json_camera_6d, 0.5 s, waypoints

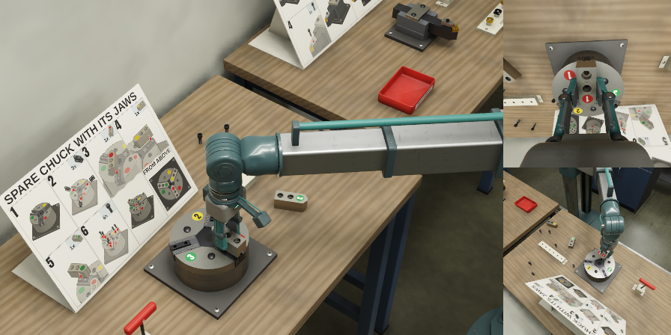R -49 140 1611, 1 70 72, -61 57 -55, 29. Base. Camera 1390, -1 -70 -72
{"arm": {"position": [-0.049, 0.140, 1.611], "rotation": [0.792, 0.434, -0.429, -0.610, 0.571, -0.550], "gripper": 0.029}, "base": [0.000, 0.000, 0.000]}

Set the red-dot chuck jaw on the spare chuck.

{"arm": {"position": [-0.047, 0.142, 1.619], "rotation": [0.794, 0.432, -0.428, -0.606, 0.510, -0.610], "gripper": 0.000}, "base": [-0.001, 0.000, 0.000]}
